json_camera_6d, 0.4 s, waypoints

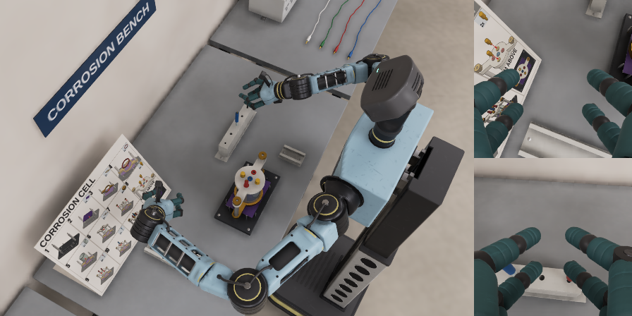R 35 -227 1636, -79 1 61, 35 -81 48, 21, tips 19 -18 131, 19 19 131, -19 18 131, -19 -18 131. L -214 127 1373, 6 -20 98, 99 12 -4, 59, tips 19 38 131, 19 -38 131, -19 -38 131, -19 37 131. Base. Camera 2329, 3 -50 -87
{"right": {"position": [0.035, -0.227, 1.636], "rotation": [-0.501, -0.593, -0.630, 0.354, -0.805, 0.475], "gripper": 0.021, "thumb": [0.019, -0.018, 0.131], "index": [0.019, 0.019, 0.131], "middle": [-0.019, 0.018, 0.131], "ring": [-0.019, -0.018, 0.131]}, "left": {"position": [-0.214, 0.127, 1.373], "rotation": [0.112, -0.971, -0.210, 0.992, 0.123, -0.038], "gripper": 0.059, "thumb": [0.019, 0.038, 0.131], "index": [0.019, -0.038, 0.131], "middle": [-0.019, -0.038, 0.131], "ring": [-0.019, 0.037, 0.131]}, "base": [0.000, 0.000, 0.000]}

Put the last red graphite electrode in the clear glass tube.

{"right": {"position": [0.037, -0.246, 1.659], "rotation": [-0.476, -0.636, -0.608, 0.451, -0.770, 0.452], "gripper": 0.021, "thumb": [0.019, -0.019, 0.131], "index": [0.019, 0.019, 0.131], "middle": [-0.019, 0.019, 0.131], "ring": [-0.019, -0.018, 0.131]}, "left": {"position": [-0.214, 0.127, 1.372], "rotation": [0.112, -0.971, -0.210, 0.992, 0.123, -0.038], "gripper": 0.059, "thumb": [0.019, 0.038, 0.131], "index": [0.019, -0.038, 0.131], "middle": [-0.019, -0.038, 0.131], "ring": [-0.019, 0.038, 0.131]}, "base": [0.000, 0.000, 0.000]}
